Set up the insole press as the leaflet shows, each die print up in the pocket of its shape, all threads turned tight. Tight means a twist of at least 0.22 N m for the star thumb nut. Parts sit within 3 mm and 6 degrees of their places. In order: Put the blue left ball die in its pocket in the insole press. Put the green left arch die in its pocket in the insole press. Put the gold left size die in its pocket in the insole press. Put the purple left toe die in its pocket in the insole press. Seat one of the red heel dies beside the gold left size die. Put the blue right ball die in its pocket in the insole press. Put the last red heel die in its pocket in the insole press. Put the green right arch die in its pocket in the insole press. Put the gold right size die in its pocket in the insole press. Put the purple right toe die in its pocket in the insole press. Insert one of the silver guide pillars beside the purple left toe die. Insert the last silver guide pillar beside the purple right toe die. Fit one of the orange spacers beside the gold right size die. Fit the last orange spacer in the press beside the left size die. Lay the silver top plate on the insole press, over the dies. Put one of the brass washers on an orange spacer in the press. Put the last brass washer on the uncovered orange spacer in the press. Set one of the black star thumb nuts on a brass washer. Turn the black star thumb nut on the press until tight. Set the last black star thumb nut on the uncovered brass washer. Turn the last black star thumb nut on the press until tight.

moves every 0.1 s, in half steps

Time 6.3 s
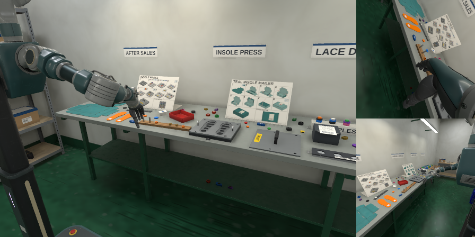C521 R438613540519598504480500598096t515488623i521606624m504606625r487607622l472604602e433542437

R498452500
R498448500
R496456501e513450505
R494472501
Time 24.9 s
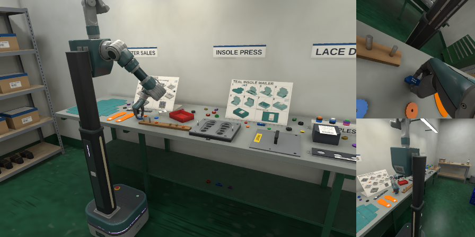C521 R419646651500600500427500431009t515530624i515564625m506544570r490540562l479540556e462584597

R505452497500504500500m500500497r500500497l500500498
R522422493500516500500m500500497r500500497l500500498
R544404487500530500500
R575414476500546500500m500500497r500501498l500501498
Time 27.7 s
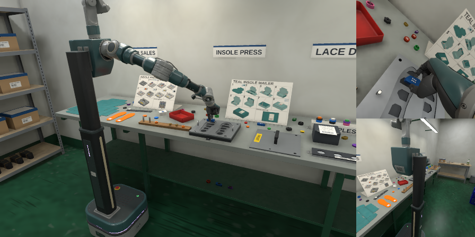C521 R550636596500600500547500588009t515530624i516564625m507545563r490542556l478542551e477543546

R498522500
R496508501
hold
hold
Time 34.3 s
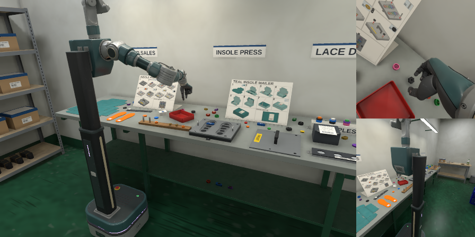C521 R509616666500600500542500591021t516521624i515572625m507543574r490540566l479539560e481553564

B500498500
B500495500
B500493500
B500491500
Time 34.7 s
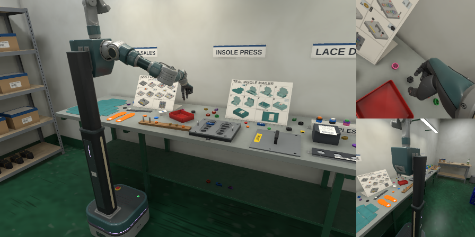C521 R511616665500600500542500591021t516521624i515572625m507543574r490540566l479539560e483553563

B500489500
B500487500
B500485500
B501482500
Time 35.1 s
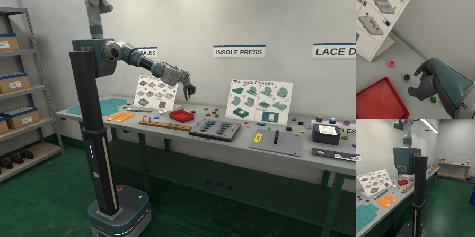C521 R515616662500600500542500591021t516521624i515572625m507543574r490540566l479539560e487553561

B501480500
B501478500
B500477500
B500475501
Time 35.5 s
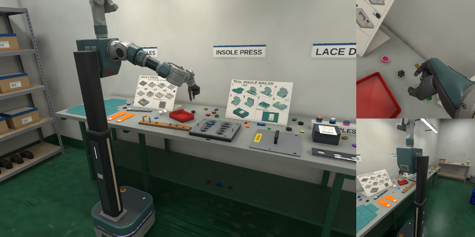C521 R524616658500600500542500591021t516521624i515572625m507543574r490540566l479539560e495553557

B500473501
B500470500
B501468500
B501467500
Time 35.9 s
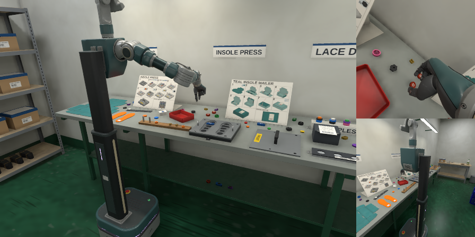C521 R535616652500600500542500591021t516521624i515572625m507543574r490540566l479539560e506553551

B501466500
B500464500
B501462500
B501461500
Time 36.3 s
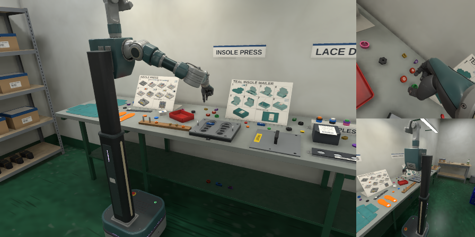C521 R549616645500600500542500591021t516521624i515572625m507543574r490540566l479539560e520553544

B501459500
B500458501
B500456501
B501455500
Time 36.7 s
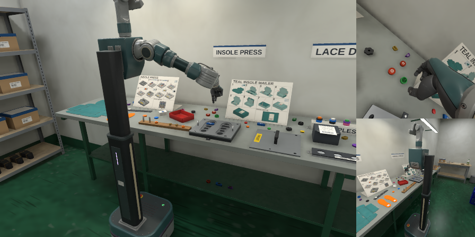C521 R564616637500600500542500591021t516521624i515572625m507543574r490540566l479539560e535553536

B501454500
B501454500
B501452501
B501451500
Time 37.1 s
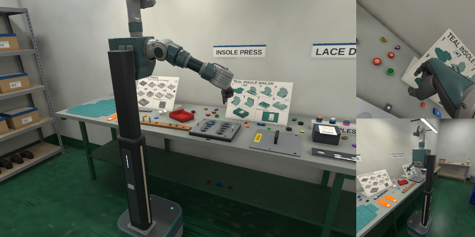C521 R582616628500600500542500591021t516521624i515572625m507543574r490540566l479539560e553553527

B501450500
B501450500
B501449501
B500449501
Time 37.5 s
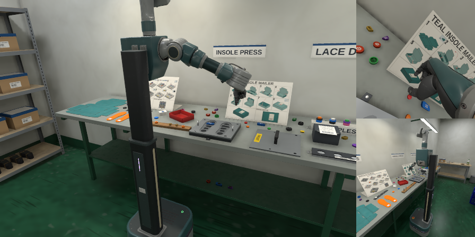C521 R601616618500600500542500591021t516521624i515572625m507543574r490540566l479539560e572553517

B500448500
B501448500
B501448500
B501448501
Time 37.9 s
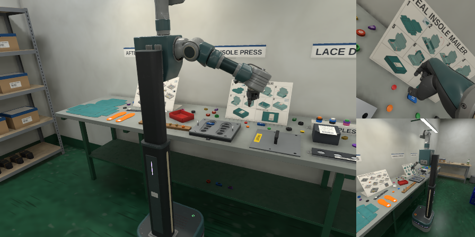C521 R620616608500600500542500591021t516521624i515572625m507543574r490540566l479539560e591553507

B501447501
B501447500
B501447500
B501448500
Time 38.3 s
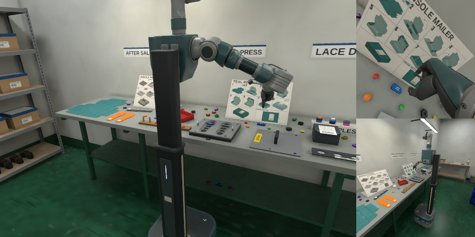C521 R640616598500600500542500591021t516521624i515572625m507543574r490540566l479539560e611553497

B501448501
B501448500
B501448500
B501449500
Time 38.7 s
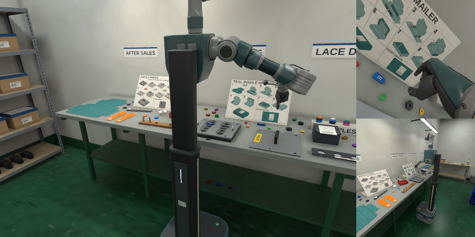C521 R660616588500600500542500591021t516521624i515572625m507543574r490540566l479539560e631553487

B501450501
B501451501
B500452500
B500453500
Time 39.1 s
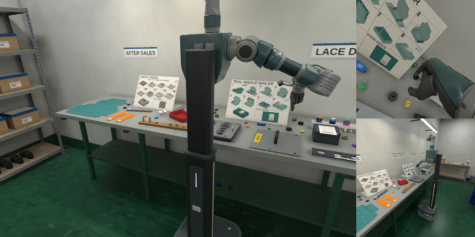C521 R678616579500600500541500591021t516521624i515572625m507543574r490540566l479539560e649553478

B501454500
B501455501
B501456500
B501457500
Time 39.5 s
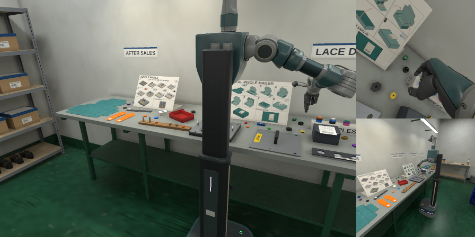C521 R695616570500600500541500591021t516521624i515572625m507543574r490540566l479539560e666553469

B501458500
B500460501
B500461501
B501463500
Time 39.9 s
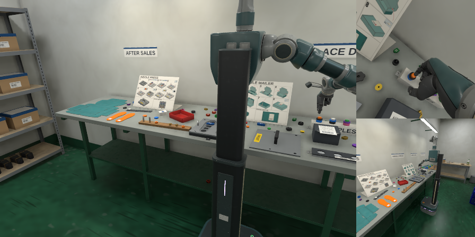C521 R709616563500600500541500591021t516521624i515572625m507543574r490540566l479539560e681553461

B501464500
B501466500
B500468500
B500470500
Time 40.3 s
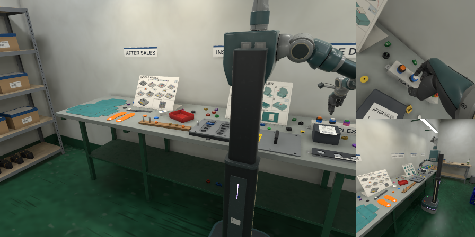C521 R722616556500600500541500591021t516521624i515572625m507543574r490540566l479539560e694553455

B500472500
B501473500
B501475500
B501477500
